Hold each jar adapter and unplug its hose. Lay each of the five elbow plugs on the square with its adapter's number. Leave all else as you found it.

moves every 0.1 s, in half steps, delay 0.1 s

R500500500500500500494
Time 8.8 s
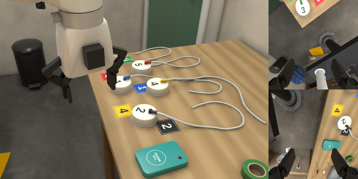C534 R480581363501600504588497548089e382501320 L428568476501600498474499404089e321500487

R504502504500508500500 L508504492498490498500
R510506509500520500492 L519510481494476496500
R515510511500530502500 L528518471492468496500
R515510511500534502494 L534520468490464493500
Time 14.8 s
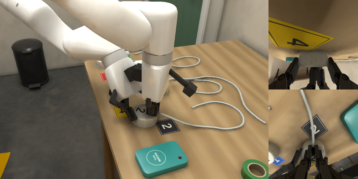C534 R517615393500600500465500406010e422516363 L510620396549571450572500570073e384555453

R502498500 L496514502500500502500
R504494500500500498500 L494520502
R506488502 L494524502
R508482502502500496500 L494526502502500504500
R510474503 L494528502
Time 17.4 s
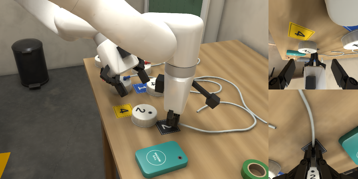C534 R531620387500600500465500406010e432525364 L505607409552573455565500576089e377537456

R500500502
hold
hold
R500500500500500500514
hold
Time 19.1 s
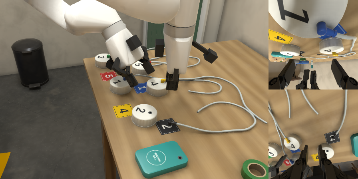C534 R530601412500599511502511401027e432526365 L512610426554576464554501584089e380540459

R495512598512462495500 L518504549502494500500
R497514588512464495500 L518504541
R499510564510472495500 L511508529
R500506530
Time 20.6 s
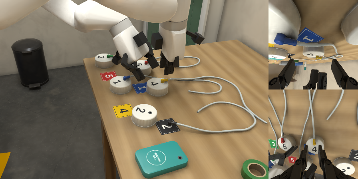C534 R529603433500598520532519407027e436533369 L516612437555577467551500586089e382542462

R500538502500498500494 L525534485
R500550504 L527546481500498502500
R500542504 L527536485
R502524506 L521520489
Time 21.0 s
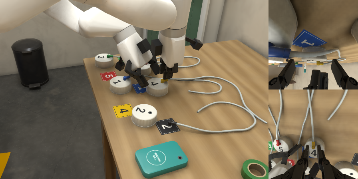C534 R529611433500598520533519408021e437535370 L520618434555577468551500586089e387552461

R500520504 L512518493498500500472
R498514502 L506510498
L502502498500500498500
R500502500
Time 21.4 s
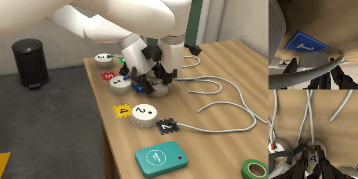C534 R529614434500598520533519408021e437536370 L522621433555577467550501586073e388556462

hold
hold
R500500500500500500479
hold
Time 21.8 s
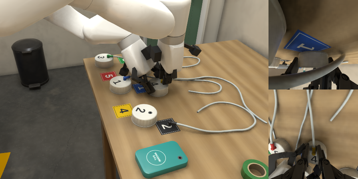C534 R529614434500598520533519408021e437536370 L522621432555577468551500586073e388556461

hold
hold
hold
L498510500500500502500
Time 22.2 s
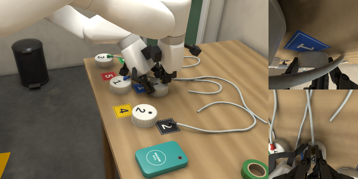C534 R529614434500598520533519408010e437536370 L522621433555577468550500586073e388556461

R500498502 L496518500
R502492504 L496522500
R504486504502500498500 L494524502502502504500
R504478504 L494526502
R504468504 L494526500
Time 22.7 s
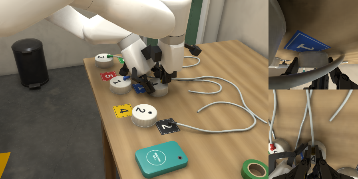C534 R530614434500598520533519407010e437536370 L522621433555577467550500586073e388556462

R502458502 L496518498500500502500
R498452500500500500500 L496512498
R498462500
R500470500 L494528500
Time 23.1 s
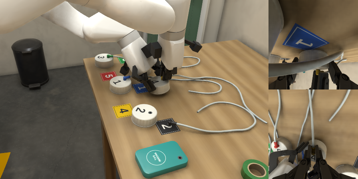C534 R529610434501598520533518407010e436535370 L523619433557576467551499586073e388555462

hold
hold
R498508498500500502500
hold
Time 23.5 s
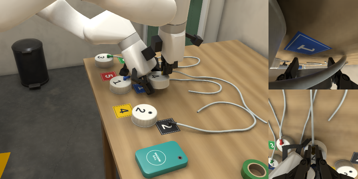C534 R529606434501598520533519408010e436534370 L522622432554577467551500586073e388557462

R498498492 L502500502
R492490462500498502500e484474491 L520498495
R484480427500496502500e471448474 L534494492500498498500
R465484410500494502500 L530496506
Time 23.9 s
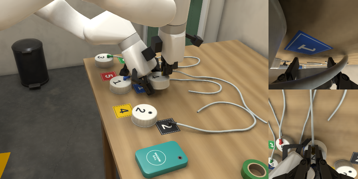C534 R529605432501598521534519408010e435532369 L523622430554577467552500585073e388559461

R451500409496494502500 L519494521498496500516
R437516435498492502500
R458512462 L499496488
R483512481498498502500
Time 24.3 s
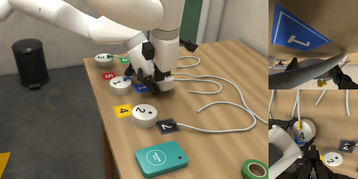C534 R519604415500598521538519410000e425517360 L527620430555577467551500586089e390567464

hold
R500498500
hold
hold
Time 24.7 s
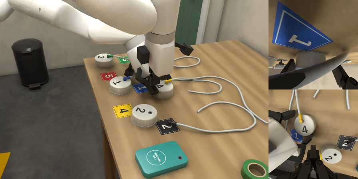C534 R518605414499598520538519410000e425517360 L527621431555577468551500586089e390566464

hold
R535488516494492496514 L488458507
R566478533490484493526 L475420515498500498500
R567482556484476491500 L473410519493498488500
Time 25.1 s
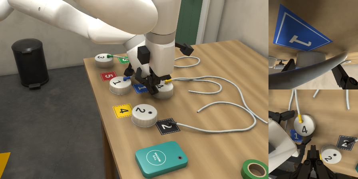C534 R523604416500598518542516411006e429522363 L525618432555577468551500586089e388556462

R547496566481474489500 L469458518491496486500
R524508579483474489500 L465522518494496494500
R512512573486478491500 L475518517498498496500
R508508542492488496500 L488504509
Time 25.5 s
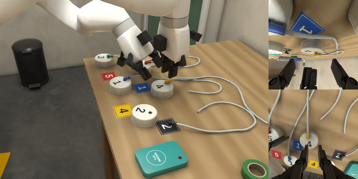C534 R531603429504600507557503418026e437538372 L519610436562571465549500587089e383543463

hold
hold
hold
hold
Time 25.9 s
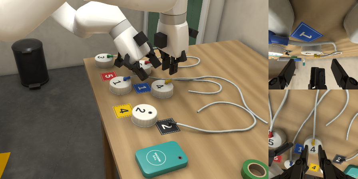C534 R532604433505600504560500420026e438541373 L518610437562570465549500587089e383542464

R500500502 L500502500
hold
R500500500 L500502502
hold
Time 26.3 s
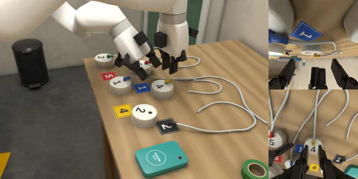C534 R532604433505600505560500420026e438541373 L518611437562571465549500587089e383542464

hold
hold
hold
R500522500500508500496
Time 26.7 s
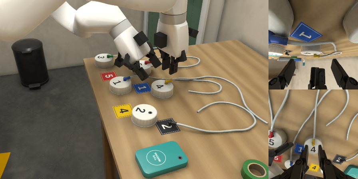C534 R532604433505600505560501420026e438541373 L518611437562571465549500587089e383542464

R502542500500514500495
R502552498498514500500
R502542498
R502524502500504498500 L500500500
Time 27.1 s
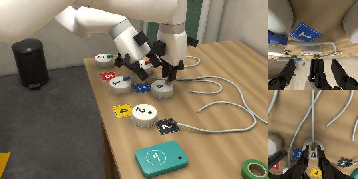C534 R532612433506600503554500416021e438542374 L518611437562571465549500587089e383542464

R500518502
R500510500
hold
hold
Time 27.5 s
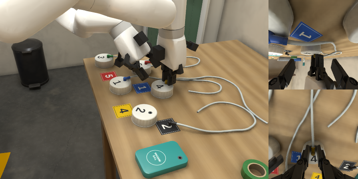C534 R532615433506600503553500415021e438543375 L518611437562571465549500587089e383542464

R500500500500500500479
hold
hold
hold
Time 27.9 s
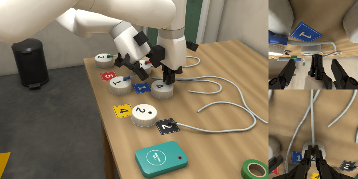C534 R532615433506600503553500415010e438542375 L518611437562571465549500587089e383542464

R500500500500502500500
R502500500500516500500
R504500500500530500500
R506500500500538500500
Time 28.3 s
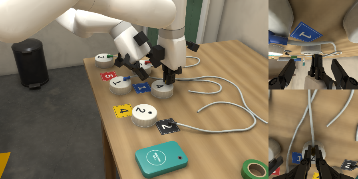C534 R533615433506600503546500411010e438543375 L518611437562571465549500587089e383542464

R506500498500540500500
R506500498500540500500
R504500498500538500500
R502500500500524500500
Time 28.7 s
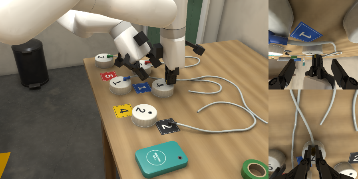C534 R534615433507600501520500402010e439545376 L518611437562571465549500587089e383542464

R500500500500510500500
hold
R500500500
hold
L508510494
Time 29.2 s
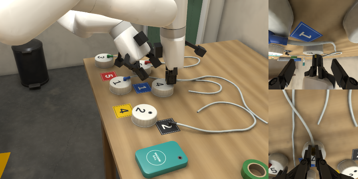C534 R534615433507600501512500401010e439546376 L518611437562571465549500587089e383542464

L525528485500502500500
L533542480
L533542482
L529526485
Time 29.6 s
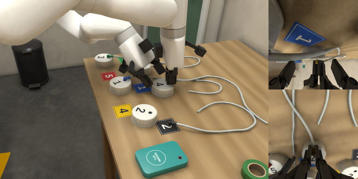C534 R534615433507600501513500401010e439546376 L524617434561571465550500587089e387554463

L521520489
L510516495500500500472
hold
L502496500
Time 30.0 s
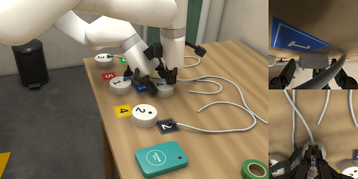C534 R533615433507600501513500401010e439546376 L526621432561571465550500587074e389560463

hold
hold
L498508500
R502498500 L496516502500500502500
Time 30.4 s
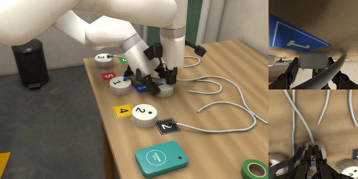C534 R534614433506600501513500401010e439546376 L527621432561571465550500587072e389560463

R502492500500500498500 L496518502
R504486502 L494520502
R506478502502500496500 L494522502
R506468502
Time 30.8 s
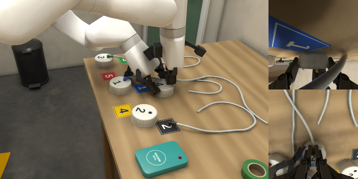C534 R534615433507600501513500401010e439545376 L527621432562570465550500587072e389560463

R502458500500500498500 L496514502
R500460498498500500500 L496506500
R492492496 L498504500500500502500
hold
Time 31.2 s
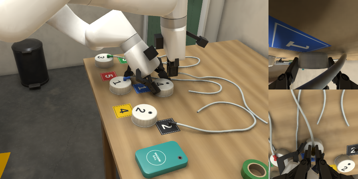C534 R534607433508600501513500401010e438544376 L527621432561571465550500587073e389560463

R498498502500500502500
hold
hold
R500504498
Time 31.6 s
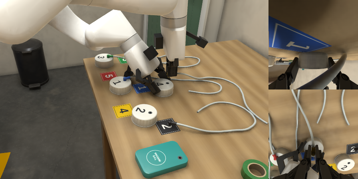C534 R534607433507600501513500401010e439545376 L527621432561571465550500587072e389560463

hold
R500500496 L500502500500500502516
R495498478500498500500 L500500500
R486496457500494500500 L500492500500500500500
R475496445502490500500 L488468507
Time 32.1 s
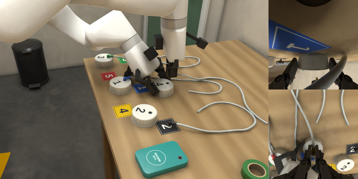C534 R533608430507600500514499401010e436539374 L526622432561571465550500587089e389560463

R461500446500486500500 L471454517
R445510449500484500500 L459454520500498500500
R436512453500482500500 L453466520500496502500
R428516454500482500500 L449480515502492504500
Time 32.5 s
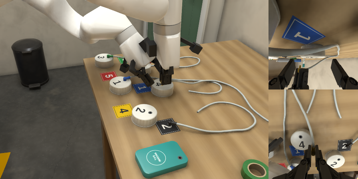C534 R525608419507600502523500403010e426523368 L521613435562570465549500587089e384544464

R420522460498482502500 L447482515502490504500
R418522466498484500500e445452473 L445488513502488504500
R420526466498486500500 L445494517502486504500
R426526468500488500500 L447498511502484504500
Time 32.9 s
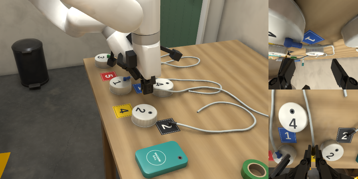C534 R509612411507600502535500406010e415513362 L510610439563572470542500591089e377532462

R433526473500492502500 L452500508502482506500
R441526481500494502500 L454502504502482506500
R455526486 L458500504502480504500
R477520489 L462502502502480504500
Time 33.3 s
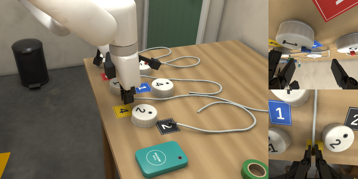C534 R496617406506600503541500409010e410508357 L500610440564574478531501595089e370526459

R492514496 L466506500502482504500
R498508500 L480502499
L492502502
L500500502500498500500
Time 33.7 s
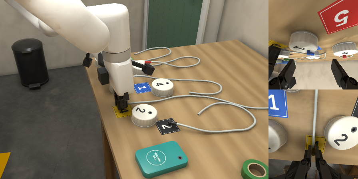C534 R493620405506600503540500409010e410508357 L494610440564575485522501598089e366525455

R502500500
hold
R502500500500500500514
R500500500
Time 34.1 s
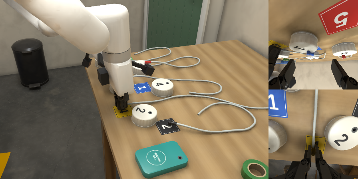C534 R494620405506600503540500409010e410509357 L494610440564575486521501598089e366525455

hold
hold
R498476500500500500503 L494502502500498500500
R498432500 L484502503500496500500
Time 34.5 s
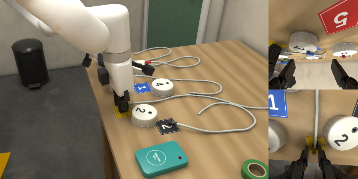C534 R494620405506600503540500409024e410509357 L494610440564575486521501598089e366525455

R501408512500498500500 L476502503502492502500
R504422532498494502500 L474502497502486502500
R503454556496490506500 L474504491502484502500
R508470577496486508500 L473506487500484502500
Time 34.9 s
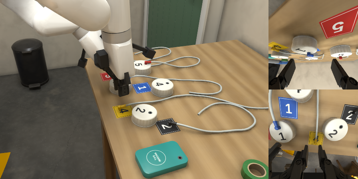C534 R494605409506600502543500410027e407507355 L489611440564576491514500599089e362524450

R510486587496486508500 L477502485500484500500
R509500591498488508500 L479504483502488500500
R509508589498492504500 L481504479502492500500
R510512581500496502500 L487500483
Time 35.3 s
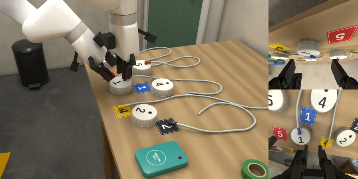C534 R496602427500600500551500414027e414514366 L484612436564576497505500600089e356525443

R505512560 L491500488e487506481
R502506530
hold
hold
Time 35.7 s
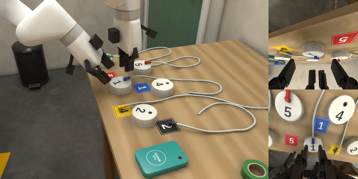C534 R497604437500600500552500414027e417518370 L483612434564576498504500600089e355526440

R500500500500500500500
hold
R500500500
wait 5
R500518500500500500495 L514518501
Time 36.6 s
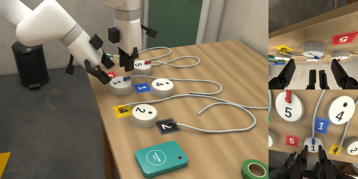C534 R497604437500600500551500414027e417518370 L483612434565576498503500600089e355526440

R500538500500500500494 L530534500
R500550498 L534544500
R500540500 L530532498
R502524502 L522524499
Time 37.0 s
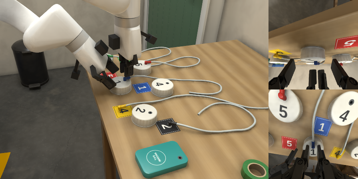C534 R497611437499600500551500414021e418519371 L488617434564577498503500600089e360530440

R500522500 L514518501500502500472
R500514498 L508506500
hold
R498504500
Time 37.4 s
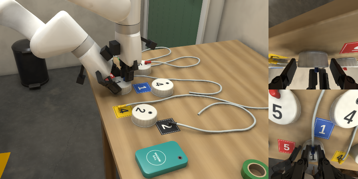C534 R497614437500600500551500414021e419521372 L491621434565576498504500600077e364534440

hold
hold
R498504500500500498479
hold
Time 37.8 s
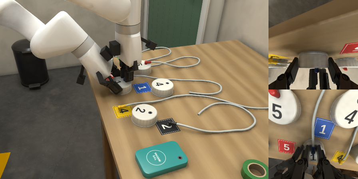C534 R497615437499600500552500414019e419521372 L491621434565576497504500600073e364534440

hold
hold
L500502500
R500502500 L498508500500498504500
R500500500 L494518500502500506500
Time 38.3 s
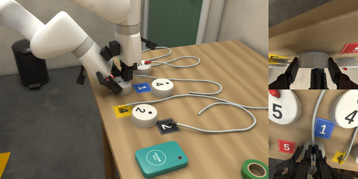C534 R497615437499600500552501414010e419521372 L491621434565576497504500600073e364534440

R502496502500502498500 L492520502
R504490504500502496500 L492522502
R506480506 L492524502
R506472504
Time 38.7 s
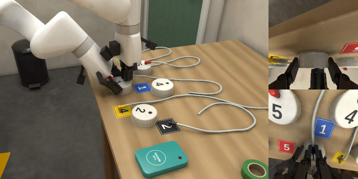C534 R497615437499600500551501414010e419521372 L491621434565576497504500600073e364534440

R502462502 L494518500
R498460498500500500500 L496510498500500504500
R494484494 L496508496
hold
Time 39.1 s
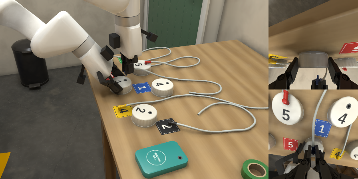C534 R497608437501600501551500414010e417519371 L491621434564577498503500600073e364534440

L496508498
hold
hold
hold
R522504501500496500500 L498504498500500500515
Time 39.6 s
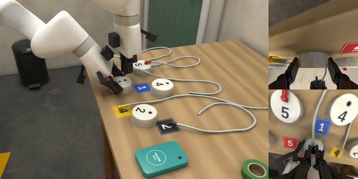C534 R497608437500600500551500414010e417519371 L491621434564577498504500600073e364534440

R542508504500494500500 L496496498
R554514503500492502500 L484478499
R548518502500490500500 L472456503
R540528504500490500500 L470456508
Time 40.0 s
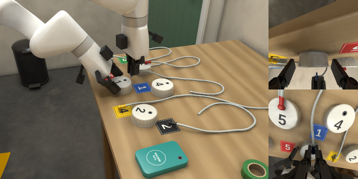C534 R504609437500600500554500416010e422523373 L490620434564576498503500600088e362533440

R530536502500492500500 L479466521500498500500
R520540499e511522513 L492472530500496498500
R512534499 L500476532500494496500
R504528500 L504482530500494496500
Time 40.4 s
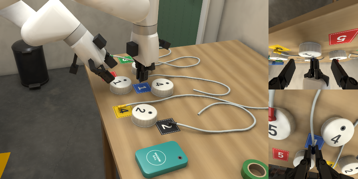C534 R511617438500600500559500419010e427531376 L485611438565576499502500600088e357525442

R504520498 L508486532500494494500
R502510498 L507492522
hold
R498502500
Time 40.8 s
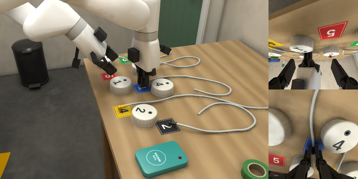C534 R511620437500600500559500419010e428531377 L486609444568574501499500600089e357525444

hold
hold
R498502500500500500514
hold
